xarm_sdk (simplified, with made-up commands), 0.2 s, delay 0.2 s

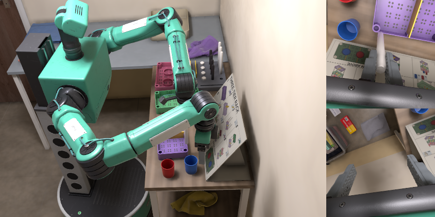R 636 -397 339, -1 0 -100, 6 100 0, 88. L 544 -138 218, 0 1 -100, -19 98 1, 15. Base. Camera 677 -1195 1269, -15 72 -67, 99 15 -7
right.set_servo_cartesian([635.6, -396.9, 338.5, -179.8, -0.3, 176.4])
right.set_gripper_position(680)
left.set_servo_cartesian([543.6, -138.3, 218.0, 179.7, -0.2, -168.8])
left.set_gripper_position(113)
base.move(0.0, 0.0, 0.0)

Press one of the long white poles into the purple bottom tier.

right.set_servo_cartesian([635.9, -396.0, 338.6, -179.7, -0.3, 176.4])
left.set_servo_cartesian([539.9, -153.4, 210.2, 180.0, -0.1, -168.8])
left.set_gripper_position(0)
base.move(0.2, 0.0, 0.0)
